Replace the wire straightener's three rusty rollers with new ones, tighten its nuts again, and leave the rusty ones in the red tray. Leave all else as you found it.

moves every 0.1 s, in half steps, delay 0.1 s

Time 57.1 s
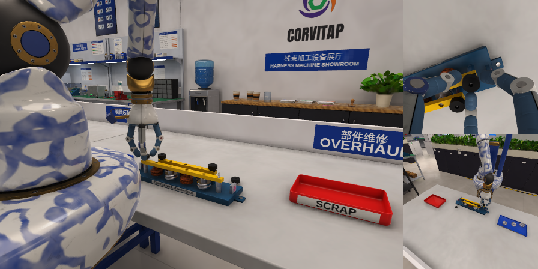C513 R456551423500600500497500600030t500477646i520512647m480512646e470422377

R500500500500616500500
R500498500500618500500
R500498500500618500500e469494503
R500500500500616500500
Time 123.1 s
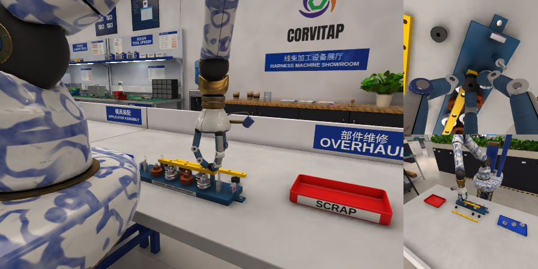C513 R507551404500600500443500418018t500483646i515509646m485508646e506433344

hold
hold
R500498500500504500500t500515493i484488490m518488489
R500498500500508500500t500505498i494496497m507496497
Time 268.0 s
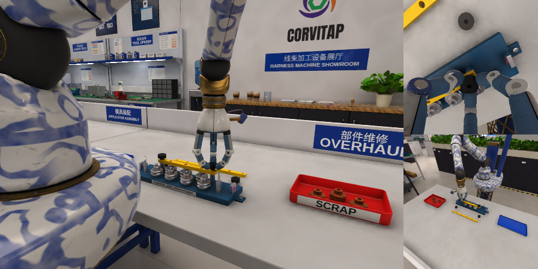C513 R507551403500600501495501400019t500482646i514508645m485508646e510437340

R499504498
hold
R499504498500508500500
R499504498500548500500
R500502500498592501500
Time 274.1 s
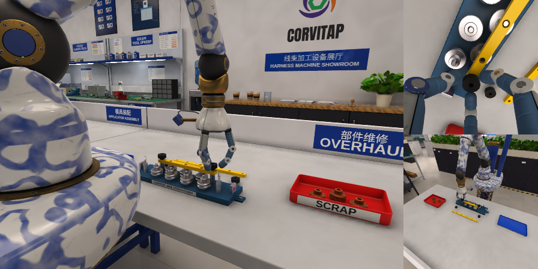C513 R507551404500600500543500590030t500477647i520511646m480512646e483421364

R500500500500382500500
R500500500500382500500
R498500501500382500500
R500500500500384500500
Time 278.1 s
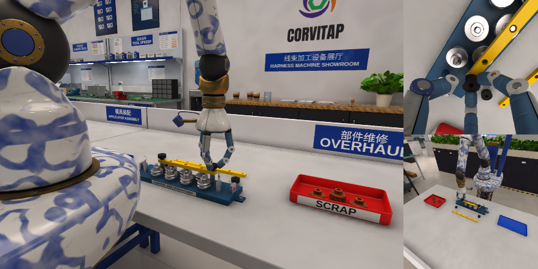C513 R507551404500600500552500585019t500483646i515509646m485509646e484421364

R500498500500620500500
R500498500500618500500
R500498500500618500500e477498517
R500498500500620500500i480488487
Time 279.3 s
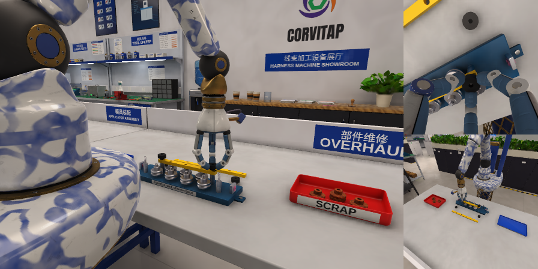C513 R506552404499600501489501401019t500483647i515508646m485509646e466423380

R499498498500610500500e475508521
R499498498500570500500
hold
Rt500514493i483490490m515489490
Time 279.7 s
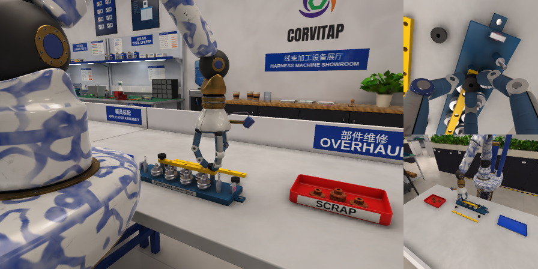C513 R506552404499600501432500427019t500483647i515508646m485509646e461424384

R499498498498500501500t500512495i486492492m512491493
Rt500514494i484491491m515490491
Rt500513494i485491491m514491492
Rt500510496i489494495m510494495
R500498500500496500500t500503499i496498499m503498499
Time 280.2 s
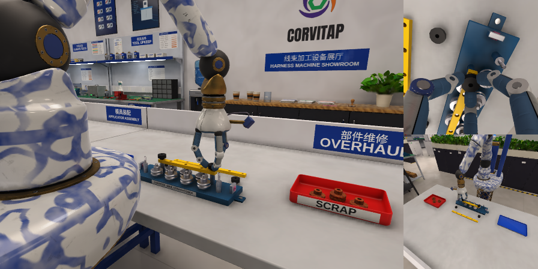C513 R506552404499600501432500427019t500482647i515508646m485508646e461425384

R500498500500494500500t500499500i501500500m499500500
R500498500500492500500t500499500i501500500m499500500
R500500500500482500500t500498499i501501499m499501499
R502500499500444500500t500498499i502501499m498501499
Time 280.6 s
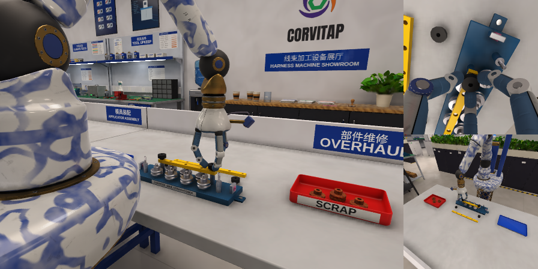C513 R506552404499600501435500424023t500480647i517509647m483509647e461424384

R502500499500404500500t500496499i503502499m497502499
R500498500500386500500t500497500m497502500
R500498500502382499500m498501500
R500500500502382499500i501500501m499501501
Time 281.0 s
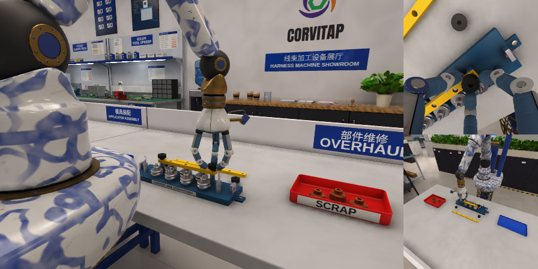C513 R506552404499600500491500400029t500477646i519511646m480511646e466423380

R500500500500382500500i500500501
R500500500500380500500i500500501
R500498500500382500500
R499498498500382500500
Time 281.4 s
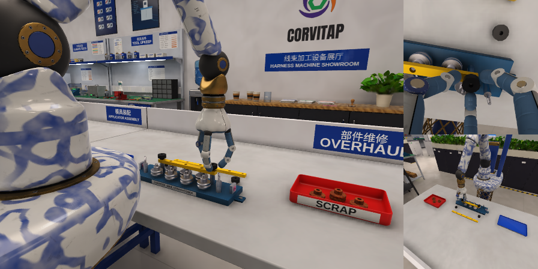C513 R506552404499600500572501430031t500476647i520511647m479512647e471421375

R500500500500382500500
R500500500500382500500
R500500500500382500500e533500470
R500500500500384500500
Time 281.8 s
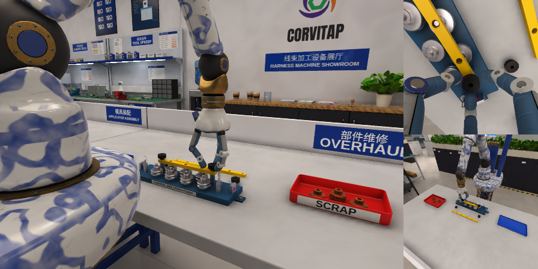C513 R506551404500600500599500512031t500476647i520511647m479512647e477421370

R502500499500382500500
R500500500500382500500
R500500500500382500500
R500498500500382500500
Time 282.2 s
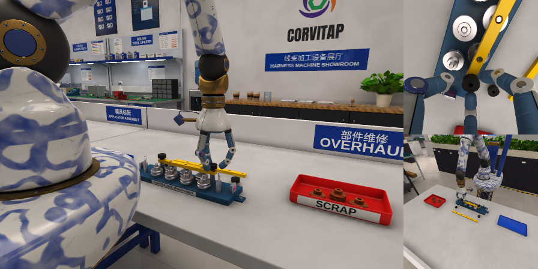C513 R507551404500600501553499585031t500476647i520511647m479512647e483421364

R500498500500382500500
R499500498498384501500
R500502500500382500500
R500500500500382500500
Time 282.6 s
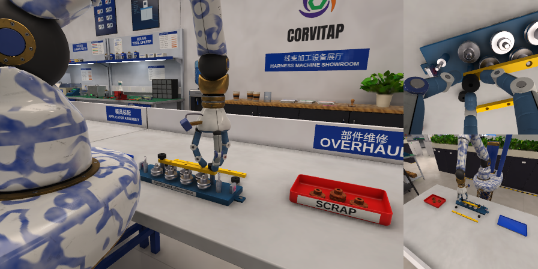C513 R507551404500600500467500595031t500476647i520511647m479512647e489423358

R499500498500382500500
R500500500500384500500
R500500500500382500500
R500500500500382500500
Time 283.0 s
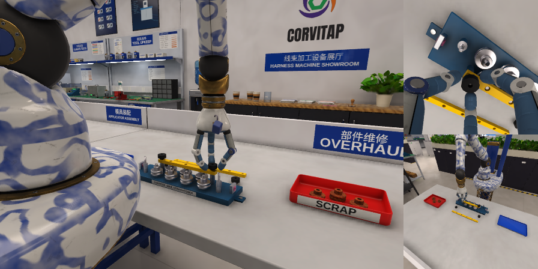C513 R507551404500600500406500534031t500476647i520511647m479512647e496426353

R500500500500382500500
R500500500500382500500e533524467
R499500498500382500500
R500500500502382499500
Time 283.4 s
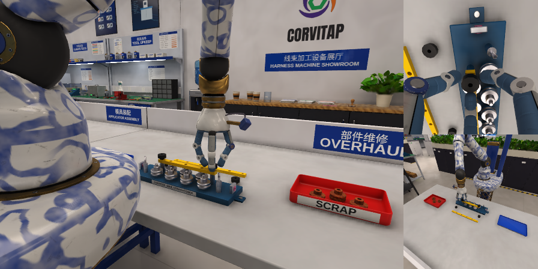C513 R507551404500600500414500448031t500476647i520511647m479512647e503430346

R500500500500392500500
R500500500500432500500
R500500500500476500500
hold
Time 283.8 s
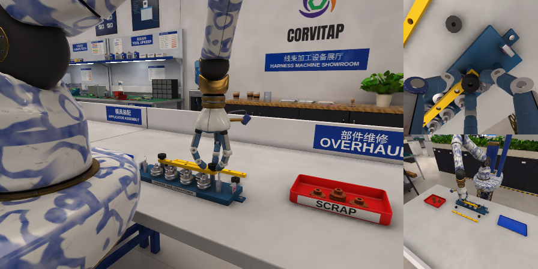C513 R507551404500600500471500404031t500476647i520511647m479512647e508435342

hold
R500500500500498500500t500503500i497499500m503499500
R500500500500496500500t500505500i495498500m505497500
Rt500505500i495497500
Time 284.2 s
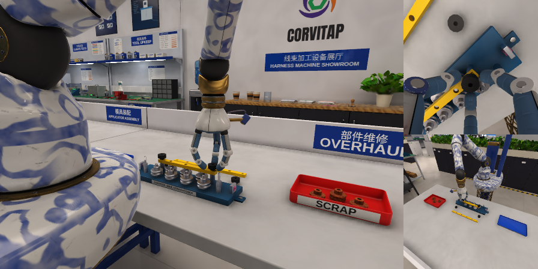C513 R507551403500600500473500404030t500477647i520511647m480512647e508435342

R500498500501504502500t500505500i495497500m505497500
R500498500501506502500t500499500i499499500m505497500
R500500500500514500500t500503499i495497498m504498498
R500500500500554500500t500510495i487493493m511494493
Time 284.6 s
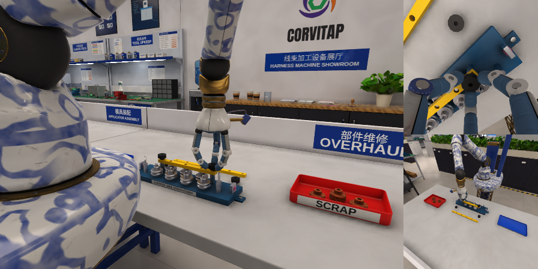C513 R507551404500600501472500404022t500480647i517510648m484509648e508435341

R500500500500596500500t500514494i483491491m514491491
R500500500500616500500i483492491m515490491e476476525
R500498500500618500500t500514493i482491489m516489490
R500498500500620500500t500515493i480490488m518487489
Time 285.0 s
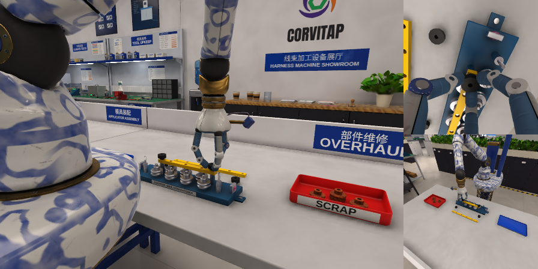C513 R507551404500600501423500436019t500482646i516508647m486509646e504431345

R500498500500620500500t500516492i479489487m519487488
R500498500500620500500
R500498500498620501500
R500498500498620501500
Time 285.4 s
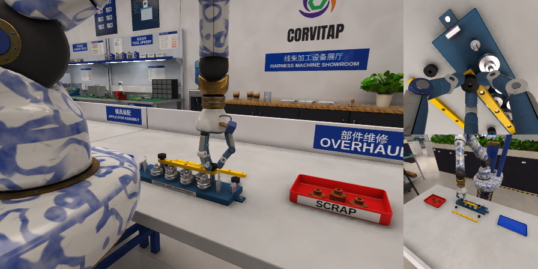C513 R507551404500600501402500521019t500482646i515508646m486509646e497426352

R502498499500620500500
R502498499500620500500
R502498499500618500500i479490488m518486488
R500498500500620500500
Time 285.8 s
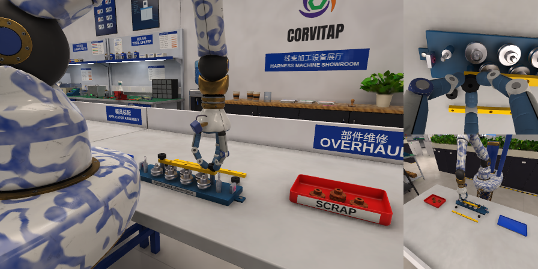C513 R507551404500600501456499590019t500483646i515509646m486510646e490423358

R500498500500618500500
R502498499500618500500e477496519
R501498497500620500500
R501498497501620502500
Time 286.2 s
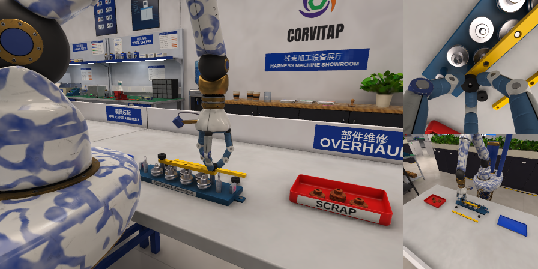C513 R507552404500600501542499591019t500482646i515509646m486509646e484422363

R499498498501620502500
R499498498498620501500
R499498498498618501500
R499498498500620500500
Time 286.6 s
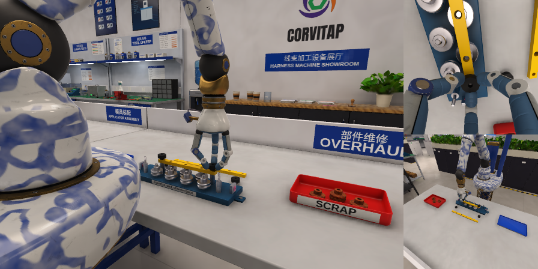C513 R507552404499600501597500524019t500482646i515509646m485509646e479421368

R499498498500620500500
R499498498500620500500
R499498498500620500500
R499498498500618500500i480489488m518485488
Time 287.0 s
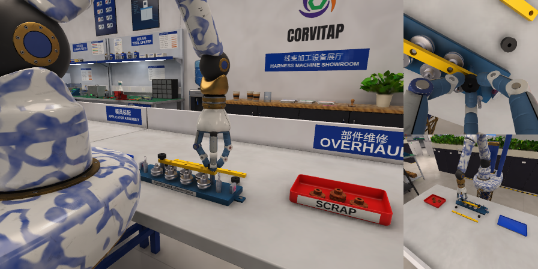C513 R507552404499600501578501438019t500482646i515509646m485509646e473421374

R499498498500620500500
R497498499500618500500e475506523
R498498501498618501500
R500498500498618501500
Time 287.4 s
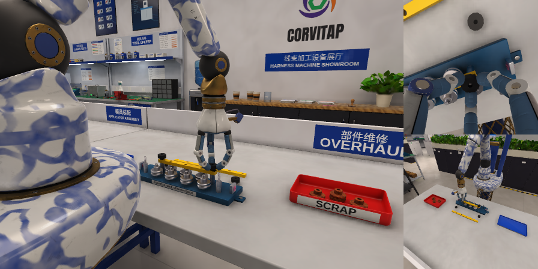C513 R506552404499600501501501400019t500482646i515509646m485509646e467423379

R500498500500610500500
R500498500500570500500
R500498500500524500500
Rt500513494i483491490m515487490
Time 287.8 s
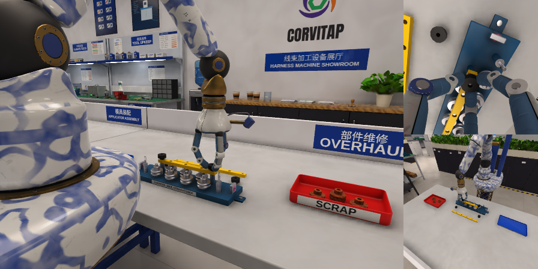C513 R506552404499600501433500426019t500482646i515509646m485509646e462425384

Rt500510495i486492492m512488492
Rt500508496i489494494m510491494
R500498500500496500500t500503499i496498498m504497498
R500498500500494500500t500500499i500501500m500501500
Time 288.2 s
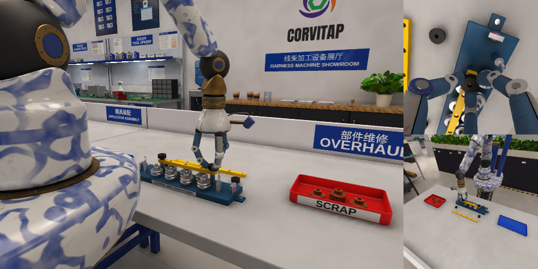C513 R506552404499600501432500427019t500482646i515509646m485508646e461425384

R500498500500492500500t500499500i501501500m499501500
R498500501500482500500t500499500i501501500m499501500
R500500500500444500500t500498500i502501500m499501500
R500500500500406500500t500497500i503501500m498502500
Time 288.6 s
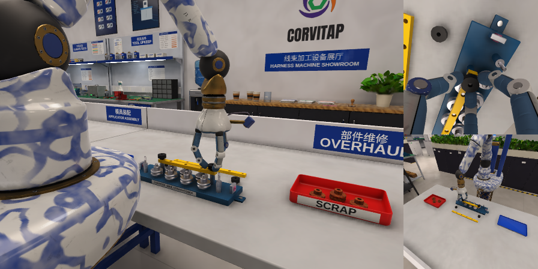C513 R506552404499600501438500421024t500480646i517511647m483510647e462424384

R500498500500388500500t500497500m498501500
R500498500500386500500t500499500m498501500
R500500500502384499500
R500500500502384499500m498501500
